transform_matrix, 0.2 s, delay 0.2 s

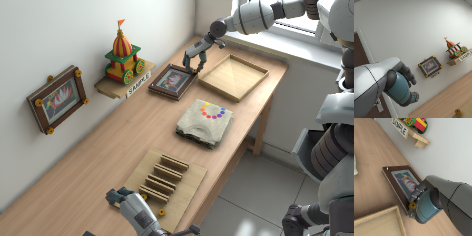R 795 -426 53, -1 0 -100, 82 57 -1, 15, tips 20 41 152, 34 77 154, 8 76 153. L 533 472 247, 75 -15 -64, -63 13 -77, 24, tips 21 -35 153, 30 -80 155, 6 -80 155. Base. Camera 115 820 1112, 38 -60 -71, -85 -53 -1
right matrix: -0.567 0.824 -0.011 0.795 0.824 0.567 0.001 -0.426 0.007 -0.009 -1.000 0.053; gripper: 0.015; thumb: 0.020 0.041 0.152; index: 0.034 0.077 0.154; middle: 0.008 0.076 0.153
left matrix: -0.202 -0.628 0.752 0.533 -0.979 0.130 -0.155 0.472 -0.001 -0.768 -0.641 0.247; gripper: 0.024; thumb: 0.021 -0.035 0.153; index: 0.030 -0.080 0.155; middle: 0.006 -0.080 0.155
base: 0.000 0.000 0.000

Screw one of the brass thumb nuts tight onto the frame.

right matrix: -0.289 0.957 -0.008 0.794 0.957 0.289 -0.002 -0.427 0.000 -0.009 -1.000 0.052; gripper: 0.000; thumb: 0.023 0.056 0.148; index: 0.032 0.068 0.152; middle: 0.008 0.069 0.150
left matrix: -0.202 -0.628 0.752 0.534 -0.979 0.130 -0.155 0.472 -0.001 -0.767 -0.641 0.247
